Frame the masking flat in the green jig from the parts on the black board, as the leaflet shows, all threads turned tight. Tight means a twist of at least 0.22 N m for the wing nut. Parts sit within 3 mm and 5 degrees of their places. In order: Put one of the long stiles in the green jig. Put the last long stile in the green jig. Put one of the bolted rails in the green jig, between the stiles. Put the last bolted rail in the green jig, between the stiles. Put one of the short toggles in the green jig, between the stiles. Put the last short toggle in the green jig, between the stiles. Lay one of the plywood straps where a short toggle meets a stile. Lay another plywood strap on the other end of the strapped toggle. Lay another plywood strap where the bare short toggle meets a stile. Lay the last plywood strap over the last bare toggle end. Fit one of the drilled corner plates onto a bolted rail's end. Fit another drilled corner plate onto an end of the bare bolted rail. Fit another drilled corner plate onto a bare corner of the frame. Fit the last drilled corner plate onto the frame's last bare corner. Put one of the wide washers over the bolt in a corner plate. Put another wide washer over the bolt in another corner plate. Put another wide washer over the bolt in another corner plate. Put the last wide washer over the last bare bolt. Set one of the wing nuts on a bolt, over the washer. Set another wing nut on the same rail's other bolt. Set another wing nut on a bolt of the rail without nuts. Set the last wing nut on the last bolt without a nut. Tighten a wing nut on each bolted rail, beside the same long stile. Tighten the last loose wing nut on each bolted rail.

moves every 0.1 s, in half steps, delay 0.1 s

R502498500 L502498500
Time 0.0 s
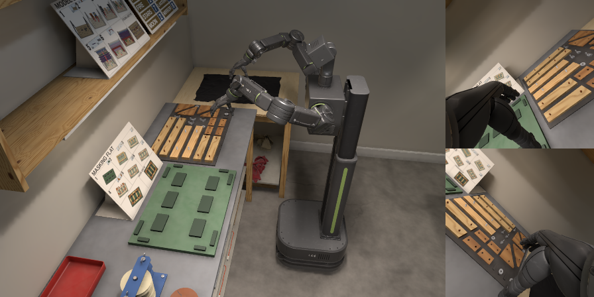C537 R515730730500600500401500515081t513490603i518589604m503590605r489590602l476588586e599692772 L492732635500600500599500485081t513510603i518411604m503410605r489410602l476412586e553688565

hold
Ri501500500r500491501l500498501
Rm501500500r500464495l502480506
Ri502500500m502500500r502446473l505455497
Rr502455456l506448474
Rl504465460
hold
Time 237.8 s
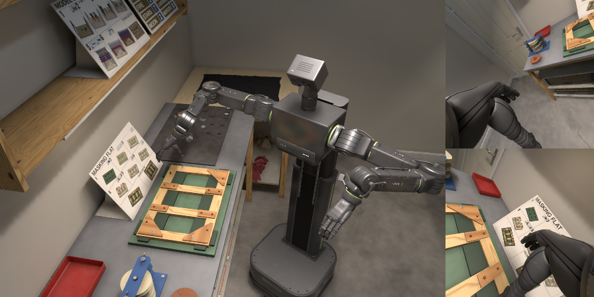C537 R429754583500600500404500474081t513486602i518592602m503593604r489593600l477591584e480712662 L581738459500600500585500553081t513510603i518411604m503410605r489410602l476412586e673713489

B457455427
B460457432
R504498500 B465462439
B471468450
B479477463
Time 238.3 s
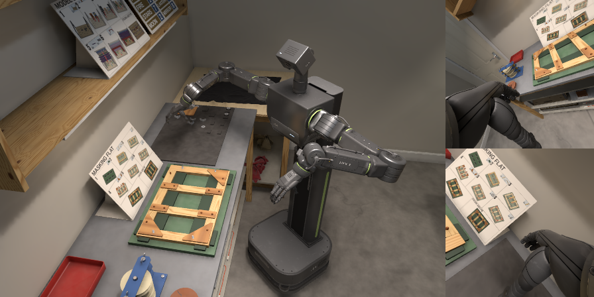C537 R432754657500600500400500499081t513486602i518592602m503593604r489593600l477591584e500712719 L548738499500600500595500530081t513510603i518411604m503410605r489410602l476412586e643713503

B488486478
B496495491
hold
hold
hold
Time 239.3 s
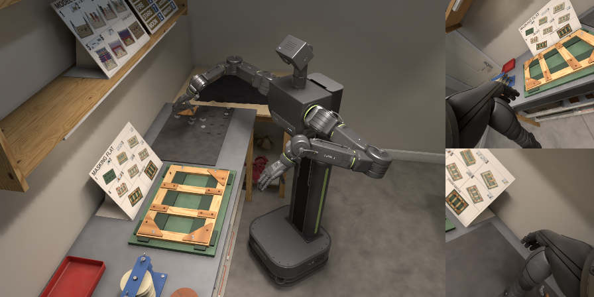C537 R437754677499600500400499506081t513486602i518592602m503593604r489593600l477591584e509712734 L540738510500600500597500523081t513510603i518411604m503410605r489410602l476412586e635713509

R496510541500522500500t500494496i500506496m500507495r500507496l500506495
R489522575500540500500t502489493i500512492m500509493r500510494l499511491
R486530600500554500500t501488492i500511492m500510493
R480536621500564500500t499492495m500508495r500507495l499506494
R479538629500570500500t499497497r500504496
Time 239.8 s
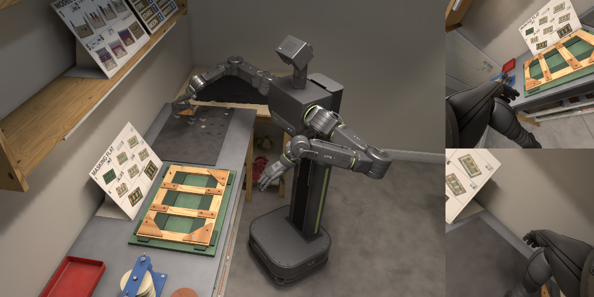C537 R435757687500600500403500524081t514477596i518602596m503601598r489602595l476600576e511713736 L540738510500600500597500523081t513510603i518411604m503410605r489410602l476412586e635713509

R477540635500574500500t499499499
R478540637502576500500
R478540637502576502500r500501500
R480540637502574502500
R480540637502574502500
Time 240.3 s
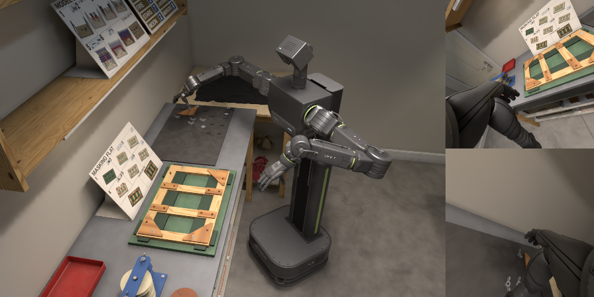C537 R430765713500600499427501569081t513473594i518605594m503606595r489606592l475602574e512714737 L540738510500600500597500523081t513510603i518411604m503410605r489410602l476412586e635713509

R482540637502574500500
R493540635502576500500
R511540634502576500500
R535540629502574502500
R557540623502570502500
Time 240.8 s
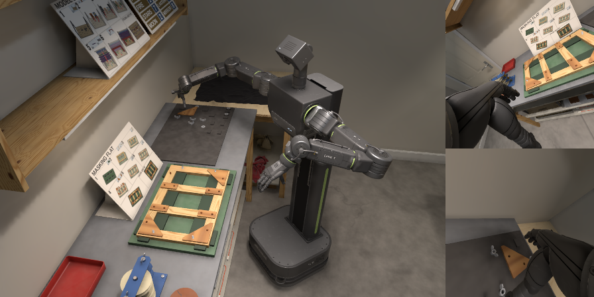C537 R427774741501600499472501596081t513473594i518605594m503606595r489606592l475602574e507714733 L540738510500600500597500523081t513510603i518411604m503410605r489410602l476412586e635713509

R568548614502564502500
R570560599502556500500
R553578571502542500500e485510487
R534590543502526500500e468514477
R516582520e465514473
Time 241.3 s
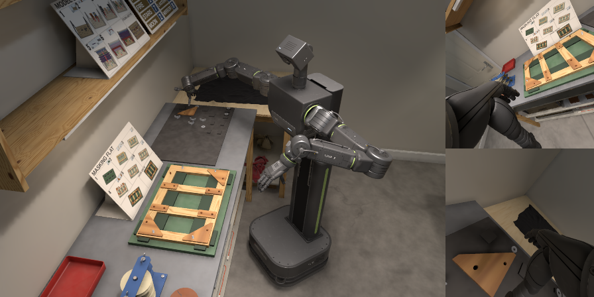C537 R439786763500600499515501599081t513473594i518605594m503606595r489606592l475602574e507716733 L540738510500600500597500523081t513510603i518411604m503410605r489410602l476412586e635713509

R507560507
R504532502
hold
hold
R502500500
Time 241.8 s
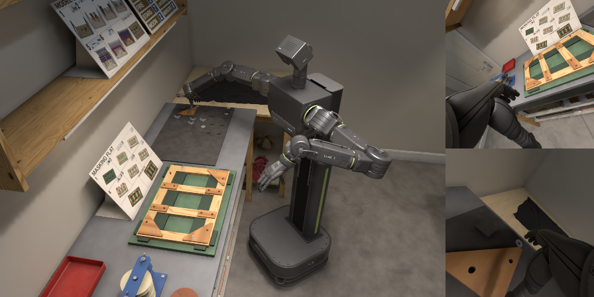C537 R441798765500600500520500598081t513473594i518605594m503606595r489606592l475602574e502718729 L540738510500600500597500523081t513510603i518411604m503410605r489410602l476412586e635713509

hold
hold
hold
hold
hold
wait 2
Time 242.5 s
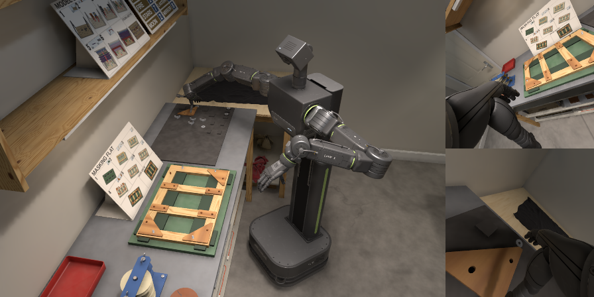C537 R441798765500600500520500598081t513473594i518605594m503606595r489606592l475602574e502718729 L540738510500600500597500523081t513510603i518411604m503410605r489410602l476412586e635713509

R500514498
R500528496
R500536496
R502534496
R502524498
hold
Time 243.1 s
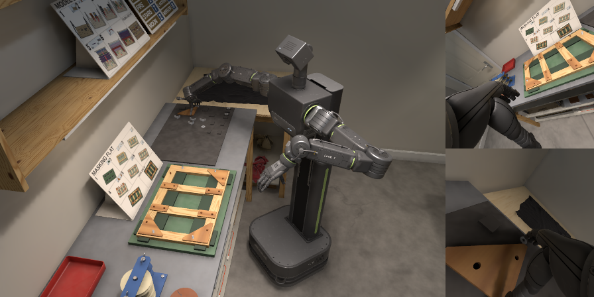C537 R440803765500600500520500598081t513473594i518605594m503606595r489606592l475602574e499720726 L540738510500600500597500523081t513510603i518411604m503410605r489410602l476412586e635713509

hold
hold
hold
Rt500505503i500496503m500494504r500494504l501497503
Rt500511507i500490507m500488508r500488508l501493507
Rt500511507i500489508l501492508
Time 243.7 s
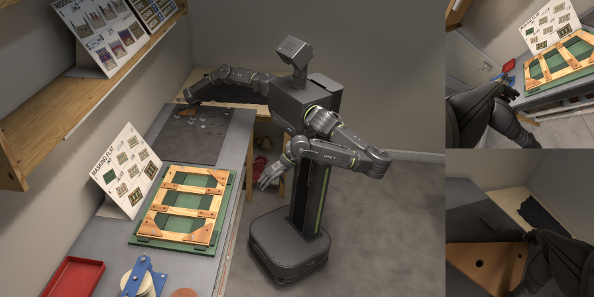C537 R440805765500600500520500598081t513474594i518604594m503605596r489605593l475601574e499721725 L540738510500600500597500523081t513510603i518411604m503410605r489410602l476412586e635713509

Rt500504503i500501500m500501499r500497502l500496504
Rt500505502i500502498m500501497
Rt501511504i500499499m501498498
Rt500510503m501495500l500501499
Rt500512504i499493503m501490504r500498501l500499501
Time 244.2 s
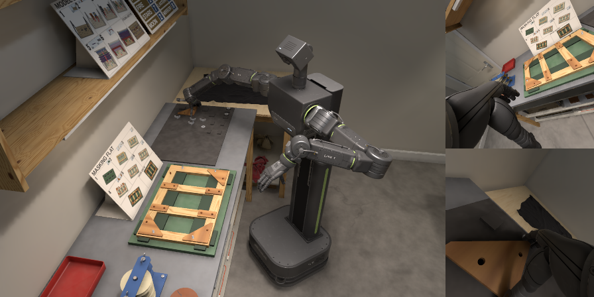C537 R440805765500600500520500598081t513482599i518599598m503602598r489598598l476594581e499721725 L540738510500600500597500523081t513510603i518411604m503410605r489410602l476412586e635713509

Rm500489505r500497502l500498501
Rm500489504
Rm501489504r500497502l500499501
Rt499512504m502489503l500499501
Ri499496502
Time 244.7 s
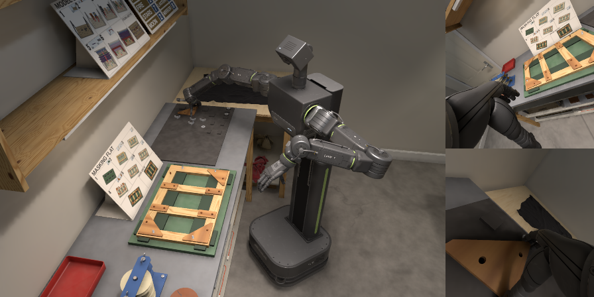C537 R440805765500600500520500598081t513483599i518595600m502601599r489595600l476592582e499721725 L540738510500600500597500523081t513510603i518411604m503410605r489410602l476412586e635713509

hold
R502496500
R502480500
R502458500t498513503m502488503
R502426500
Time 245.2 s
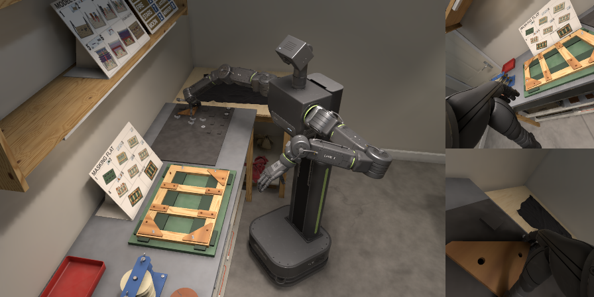C537 R440804765500600500520500598081t513482599i518595600m503601599r489594600l476591583e499721726 L540738510500600500597500523081t513510603i518411604m503410605r489410602l476412586e635713509

R502402498500498500500
R499408490500494500500
R496428480500488500500t498510504i499495502m502486504
R491450473500484500500
R489458469500482500500
